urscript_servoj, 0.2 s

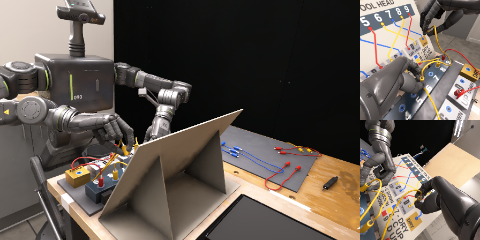R joints 74 60 -68 108 59 -21 12, 584 -163 1036, 59 31 -74, 49 59 64, 6, tips 15 34 124, 23 54 125, 6 58 125, -10 43 56, -22 42 51. L joints 83 28 -79 91 82 -50 41, 520 -46 951, -25 -43 -87, -86 50 0, 7, tips 15 -34 124, 23 -57 125, 6 -56 125, -10 -43 56, -22 -42 51. Torso joints 259. Base. Camera 1001 -469 1292, -59 74 -32, 76 64 8
servoj([1.2949, 1.0463, -1.1923, 1.8920, 1.0253, -0.3627, 0.2095]) # right
rq_move(238) # right
set_thumb([0.015, 0.034, 0.124]) # right
set_index([0.023, 0.054, 0.125]) # right
set_middle([0.006, 0.058, 0.125]) # right
set_ring([-0.010, 0.043, 0.056]) # right
set_little([-0.022, 0.042, 0.051]) # right
servoj([1.4557, 0.4853, -1.3841, 1.5891, 1.4377, -0.8677, 0.7199]) # left
rq_move(236) # left
set_thumb([0.015, -0.034, 0.124]) # left
set_index([0.023, -0.057, 0.125]) # left
set_middle([0.006, -0.056, 0.125]) # left
set_ring([-0.010, -0.043, 0.056]) # left
set_little([-0.022, -0.042, 0.051]) # left
set_torso([0.259])
set_base([0.000, 0.000, 0.0000])

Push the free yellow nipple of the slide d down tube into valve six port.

rq_move(255) # right
set_thumb([0.015, 0.041, 0.122]) # right
set_index([0.023, 0.053, 0.124]) # right
set_middle([0.006, 0.052, 0.123]) # right
set_ring([-0.010, 0.042, 0.056]) # right
set_little([-0.021, 0.041, 0.051]) # right
servoj([1.4188, 0.5044, -1.3706, 1.6034, 1.4271, -0.8140, 0.7304]) # left
rq_move(255) # left
set_thumb([0.016, -0.044, 0.121]) # left
set_index([0.022, -0.052, 0.123]) # left
set_middle([0.006, -0.052, 0.123]) # left
set_ring([-0.011, -0.042, 0.056]) # left
